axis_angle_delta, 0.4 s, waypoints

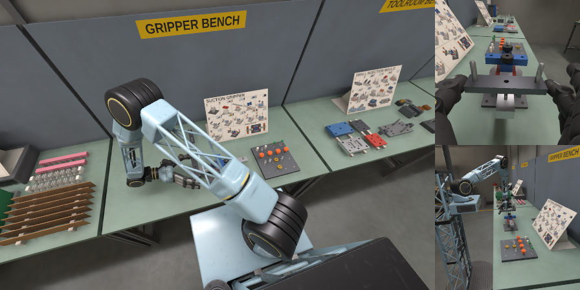R 450 179 138, -3 -98 -17, -100 3 0, 114, tips 0 -72 176, 30 95 176, 0 66 178, -30 95 176. Base. Head -17 54. Camera 10 182 921, 56 -17 -81, -29 -96 0

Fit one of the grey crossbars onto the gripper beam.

position: 0.0 0.0 -1.0; rotation: -0.19 0.05 -0.98 0.2; gripper: 10.0; thumb: 0.0 1.7 0.1; index: 0.0 0.0 0.0; middle: 0.0 -2.5 0.0; ring: 0.0 0.0 0.0
base: 0.0 0.0 0.0
head: 0.6 0.3
